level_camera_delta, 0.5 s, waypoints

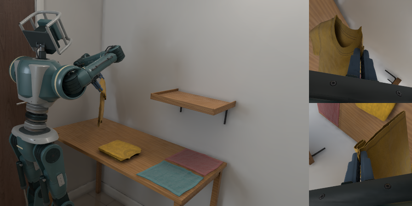R -327 356 1663, 64 76 10, -77 64 5, 4. L -400 354 2093, 64 76 11, 75 -65 12, 4. Base. Camera 754, 2 24 97, 100 -8 0

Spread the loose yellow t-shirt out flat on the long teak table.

R557504548506485495498 L485502529502480493498 B500500500
